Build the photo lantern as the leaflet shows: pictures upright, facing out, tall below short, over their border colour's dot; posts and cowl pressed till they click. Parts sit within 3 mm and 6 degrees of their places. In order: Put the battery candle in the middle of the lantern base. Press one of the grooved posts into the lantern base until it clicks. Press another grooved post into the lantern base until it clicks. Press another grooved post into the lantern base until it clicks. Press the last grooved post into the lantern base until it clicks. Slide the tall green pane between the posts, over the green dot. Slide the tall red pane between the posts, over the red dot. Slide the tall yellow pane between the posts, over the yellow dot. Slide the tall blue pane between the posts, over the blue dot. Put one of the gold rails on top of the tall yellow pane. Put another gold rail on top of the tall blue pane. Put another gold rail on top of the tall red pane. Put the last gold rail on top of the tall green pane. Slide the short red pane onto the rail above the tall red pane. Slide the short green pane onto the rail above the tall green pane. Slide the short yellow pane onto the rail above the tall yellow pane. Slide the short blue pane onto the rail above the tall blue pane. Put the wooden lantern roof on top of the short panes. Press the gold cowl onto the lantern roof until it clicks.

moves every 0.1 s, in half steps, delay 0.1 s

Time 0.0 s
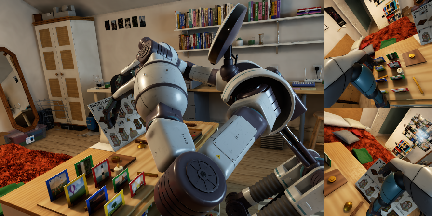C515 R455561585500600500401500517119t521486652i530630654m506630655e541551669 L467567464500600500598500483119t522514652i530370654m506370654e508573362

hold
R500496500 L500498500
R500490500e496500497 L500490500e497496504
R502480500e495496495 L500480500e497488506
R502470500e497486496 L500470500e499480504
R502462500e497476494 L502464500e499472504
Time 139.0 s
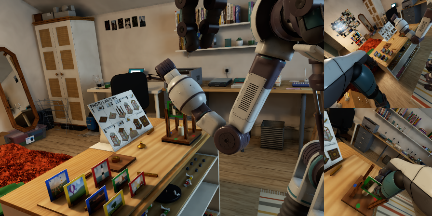C515 R512588584502600508544492590000t522549653i534566654m509564654e565602488 L524499325500600500558500419119t522514652i530370654m506370654e638474265

R500592500e563520500
R500588500e555516497
R500580500e540512487
R498560500e524506483
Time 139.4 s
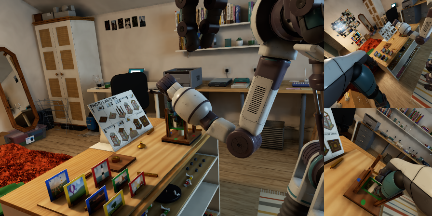C515 R512606584502600508544492590000t522549653i534567654m509564654e577606488 L524499325500600500558500419119t522514652i530370654m506370654e638474265

R500542500e516506488
R500524498
R500514500t500521492
hold
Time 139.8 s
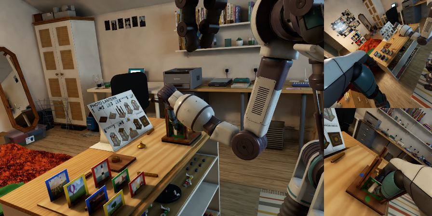C515 R512616584502600508544492590000t522549653i534567654m509564654e581607485 L524499325500600500558500419119t522514652i530370654m506370654e638474265

hold
hold
Rt500511497i499496499m499494497
R500498498t500499500i500499500m500499500
Ri500501500m500501500
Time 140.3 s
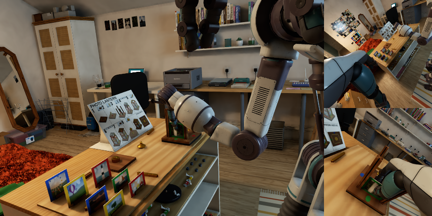C515 R512616584501600508544492590000t522548653i534567654m509565654e581607485 L524499325500600500558500419119t522514652i530370654m506370654e638474265

hold
R500500500t500500499i500501499m500501499
Rt500499500i500501500
Rt500495500i500505500m500505500
R500496500t499490500i500509500m500512500
R500486500i500509500
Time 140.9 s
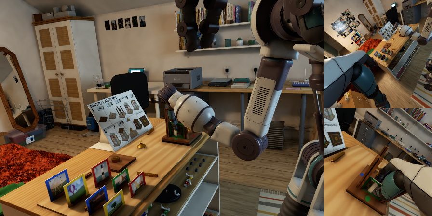C515 R512616584501600508544492590004t522545653i534570654m509568654e581607485 L524499325500600500558500419119t522514652i530370654m506370654e638474265

R500470500t500495500
R500444500i500502501
R500422500
R500408502e467488532
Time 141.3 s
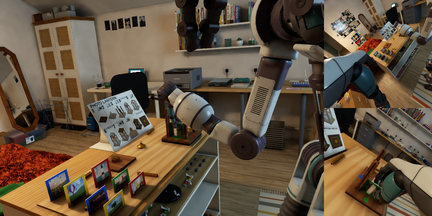C515 R512610584501600508544492590021t521537653i534579654m509579654e579606486 L524499325500600500558500419119t522514652i530370654m506370654e638474265

R500402500e464484540
R496404497
R491410493500496500500
R477434477498488498500
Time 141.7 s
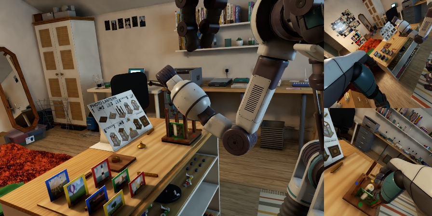C515 R512591584501600509544492590022t522537653i534579655m509579654e572603493 L524499325500600500558500419119t522514652i530370654m506370654e638474265

R461460458498480498500
R442488438498472498500e492500483
R432508424498466500500e502506470
R426518419498462500500e505506464
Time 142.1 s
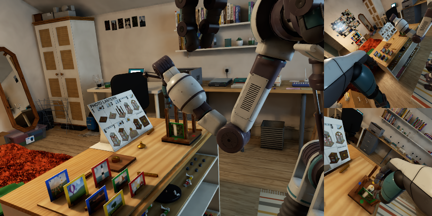C515 R505581576501600508532492594022t522537653i534579655m509579654e567602493 L524499325500600500558500419119t522514652i530370654m506370654e638474265

R424518419498462500500e503504462
R422518419496462499500e503502466
R422520417496460499500e511504491
R424522417496460499500e516506512
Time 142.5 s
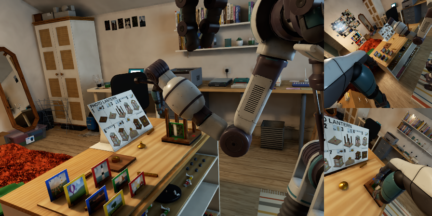C515 R489585560500600507506493600022t522537653i534579655m509579654e568602486 L524499325500600500558500419119t522514652i530370654m506370654e638474265

R424522419498460502500e511504508
R422522421496462501500e498500488
R422520419496462501500e491498481
R422520417496462501500
